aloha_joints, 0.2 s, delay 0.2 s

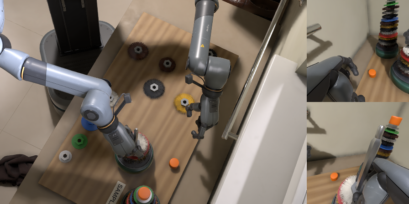R joints 62 27 -66 77 47 -50 70, 689 67 153, -8 39 -92, 100 8 -5, 13, tips 17 24 108, 25 63 110, 6 45 66, -13 42 58. L joints 29 52 -29 90 61 -53 37, 666 267 131, -4 -41 -91, -100 -4 6, 29, tips 18 -14 108, 27 -77 109, 6 -44 75, -13 -40 67. Torso joints 664. Base. Camera 1055 -70 1463, -35 16 -92, 28 96 7
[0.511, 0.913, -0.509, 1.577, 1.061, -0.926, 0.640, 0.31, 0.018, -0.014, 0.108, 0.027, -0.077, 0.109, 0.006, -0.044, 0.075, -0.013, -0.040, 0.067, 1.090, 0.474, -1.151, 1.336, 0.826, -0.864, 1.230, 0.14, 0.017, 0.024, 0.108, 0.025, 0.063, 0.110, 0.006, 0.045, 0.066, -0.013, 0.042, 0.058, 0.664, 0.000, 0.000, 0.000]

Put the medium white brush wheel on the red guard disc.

[0.339, 0.949, -0.487, 1.781, 0.902, -0.902, 0.823, 0.31, 0.018, -0.015, 0.108, 0.027, -0.078, 0.109, 0.006, -0.044, 0.074, -0.013, -0.040, 0.066, 1.090, 0.467, -1.152, 1.323, 0.828, -0.858, 1.224, 0.16, 0.018, 0.022, 0.108, 0.025, 0.065, 0.110, 0.006, 0.045, 0.065, -0.014, 0.042, 0.058, 0.664, 0.000, 0.000, 0.000]
